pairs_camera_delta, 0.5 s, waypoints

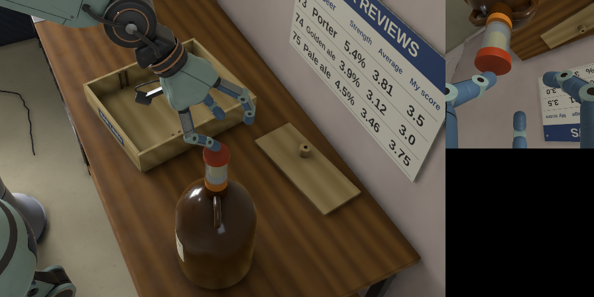R 6 -40 875, 54 59 60, 51 -80 32, 64, tips 0 -40 147, 35 20 146, -34 20 146. Base. Camera 1042, 2 -65 -76

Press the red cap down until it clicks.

position x=-12 y=-9 z=-13 rotation rx=+0.1 ry=+0.4 rz=-0.3 grip=+24 thumb thumb_x=+0 thumb_y=-18 thumb_z=-1 index index_x=+15 index_y=+9 index_z=+0 middle middle_x=-16 middle_y=+9 middle_z=+0 | base forward=-1 left=+0 turn_left=+0.0
